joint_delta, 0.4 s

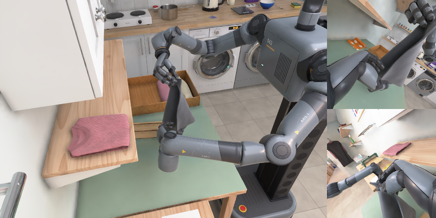R joints 37 41 -15 107 100 -70 34, 544 -32 1191, -48 72 -50, 83 56 0, 0, tips 16 36 125, 24 50 125, 6 49 125, -14 43 56. L joints 42 30 -28 65 116 -81 -8, 558 42 997, -70 -60 -38, -65 76 0, 38, tips 17 -19 124, 26 -74 125, 6 -74 124, -13 -40 67. Torso joints 739. Base. Camera 714 732 1699, -12 -76 -64, -98 19 -5

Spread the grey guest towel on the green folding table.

Rt503524491i499488496m500489494r500500500 L471504494552498516518501t500501500i500500500m500500500r500500500 B500500500
